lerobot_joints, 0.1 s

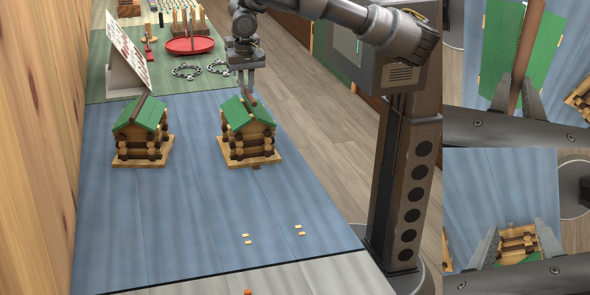R joints 119 29 -113 129 -68 14 97, 418 -196 201, 0 0 -100, -100 -2 0, 49. L joints 116 0 -107 103 -68 22 103, 453 2 217, 0 0 -100, 100 0 0, 16. Torso joints 740. Base. Camera 788 1429 838, -15 -86 -49, -98 19 -4
{"right_j1.pos": 119.3, "right_j2.pos": 29.0, "right_j3.pos": -113.3, "right_j4.pos": 129.3, "right_j5.pos": -67.5, "right_j6.pos": 14.4, "right_j7.pos": 97.0, "right_grip.pos": 45, "left_j1.pos": 116.4, "left_j2.pos": 0.1, "left_j3.pos": -106.6, "left_j4.pos": 102.5, "left_j5.pos": -68.3, "left_j6.pos": 22.4, "left_j7.pos": 103.0, "left_grip.pos": 15, "t1.pos": 740.0, "forward.pos": 0.0, "left.pos": 0.0, "turn_left.pos": 0.0}

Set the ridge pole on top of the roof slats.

{"right_j1.pos": 119.3, "right_j2.pos": 29.0, "right_j3.pos": -113.3, "right_j4.pos": 129.3, "right_j5.pos": -67.5, "right_j6.pos": 14.4, "right_j7.pos": 97.0, "right_grip.pos": 45, "left_j1.pos": 115.9, "left_j2.pos": 0.2, "left_j3.pos": -106.8, "left_j4.pos": 102.8, "left_j5.pos": -68.2, "left_j6.pos": 21.8, "left_j7.pos": 103.1, "left_grip.pos": 0, "t1.pos": 739.9, "forward.pos": 0.0, "left.pos": 0.0, "turn_left.pos": 0.0}
